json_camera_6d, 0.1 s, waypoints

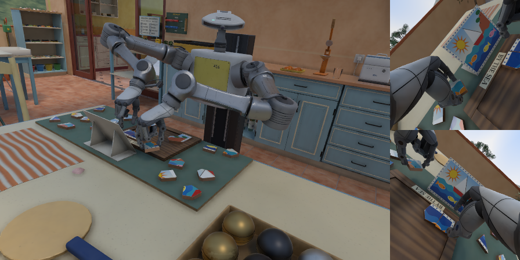R -271 -28 999, -11 94 31, -48 22 -85, 33, tips 13 16 134, 17 84 135, 7 47 80, -11 43 71. L -152 47 837, -8 93 37, 88 -11 46, 25, tips 14 -21 134, 16 -77 136, 7 -48 68, -11 -45 61. Base. Camera 444, 8 -92 -37
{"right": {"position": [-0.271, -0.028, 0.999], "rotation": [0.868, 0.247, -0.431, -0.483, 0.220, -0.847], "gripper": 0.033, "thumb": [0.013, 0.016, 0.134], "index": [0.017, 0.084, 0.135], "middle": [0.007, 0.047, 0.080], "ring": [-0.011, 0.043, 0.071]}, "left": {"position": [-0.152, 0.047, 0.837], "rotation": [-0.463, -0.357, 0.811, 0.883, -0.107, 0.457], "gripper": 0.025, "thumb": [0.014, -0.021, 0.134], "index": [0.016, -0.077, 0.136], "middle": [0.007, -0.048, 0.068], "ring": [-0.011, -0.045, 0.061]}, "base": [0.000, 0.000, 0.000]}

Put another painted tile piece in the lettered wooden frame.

{"right": {"position": [-0.321, -0.045, 1.027], "rotation": [0.812, 0.283, -0.510, -0.570, 0.200, -0.797], "gripper": 0.036, "thumb": [0.013, 0.015, 0.134], "index": [0.016, 0.087, 0.135], "middle": [0.007, 0.047, 0.081], "ring": [-0.011, 0.043, 0.071]}, "left": {"position": [-0.141, 0.029, 0.875], "rotation": [-0.104, -0.378, 0.920, 0.993, 0.013, 0.118], "gripper": 0.010, "thumb": [0.015, -0.033, 0.132], "index": [0.018, -0.064, 0.133], "middle": [0.007, -0.048, 0.068], "ring": [-0.011, -0.046, 0.060]}, "base": [0.000, 0.000, 0.000]}
